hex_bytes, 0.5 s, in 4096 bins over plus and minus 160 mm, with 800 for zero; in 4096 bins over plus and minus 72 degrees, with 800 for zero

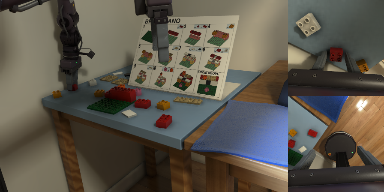R 24 118 588, 0 100 0, 6 0 -100, 110. L -346 347 1136, -15 99 2, -17 -1 -99, 47. Base. Camera 1129, -3 35 94, 100 9 0

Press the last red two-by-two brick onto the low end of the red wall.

80080080080080080000080580680280D805800FFF800800800
